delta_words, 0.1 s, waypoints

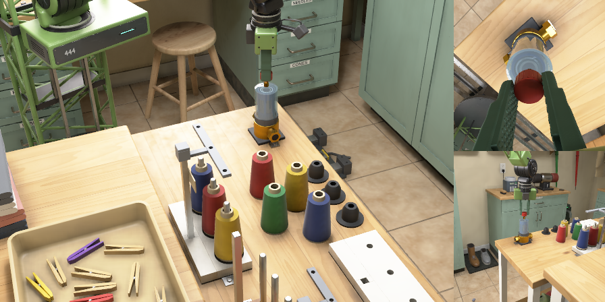R 63 764 1317, -1 100 0, -7 0 -100, 27. Base. Camera 930, -2 60 80, 100 4 0

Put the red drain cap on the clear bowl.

R down 9 near 1 cw 1 close 26 B500500500
